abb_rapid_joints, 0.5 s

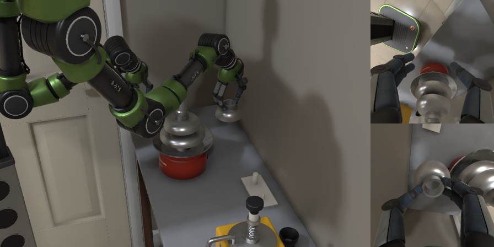R joints -22 27 81 -12 -71 -161, 654 -11 226, -1 0 -100, -100 -6 1, 34, tips 0 -26 145, 12 25 147, -12 25 146. L joints -11 -14 126 -18 -78 -151, 415 190 192, -3 -2 -100, 94 34 -3, 71, tips 0 45 145, 12 -43 147, -12 -43 147. Torso joints 754. Camera -176 -1160 1101, 41 72 -56, 86 -51 -2
T_ROB_R: MoveAbsJ [-22.1,27.3,80.7,-12.4,-70.6,-160.8], vmax, fine, tool0;
T_ROB_R: g_MoveTo 33.8;
T_ROB_R: Set_thumb [0.0,-25.6,144.7];
T_ROB_R: Set_index [11.5,25.5,146.7];
T_ROB_R: Set_middle [-11.5,25.1,146.4];
T_ROB_L: MoveAbsJ [-10.6,-14.0,126.3,-18.4,-78.5,-150.9], vmax, fine, tool0;
T_ROB_L: g_MoveTo 70.6;
T_ROB_L: Set_thumb [0.0,44.6,145.1];
T_ROB_L: Set_index [11.5,-43.1,146.7];
T_ROB_L: Set_middle [-11.5,-43.3,146.9];
Set_torso [754.4];

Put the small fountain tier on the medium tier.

T_ROB_R: MoveAbsJ [-27.7,25.9,103.6,-15.9,-93.2,-160.4], vmax, fine, tool0;
T_ROB_R: g_MoveTo 19.2;
T_ROB_R: Set_thumb [0.0,-6.2,138.0];
T_ROB_R: Set_index [11.5,9.6,141.7];
T_ROB_R: Set_middle [-11.5,10.3,141.7];
T_ROB_L: g_MoveTo 71.2;
T_ROB_L: Set_thumb [0.0,45.0,145.1];
T_ROB_L: Set_index [11.5,-43.4,146.8];
T_ROB_L: Set_middle [-11.5,-43.6,146.9];
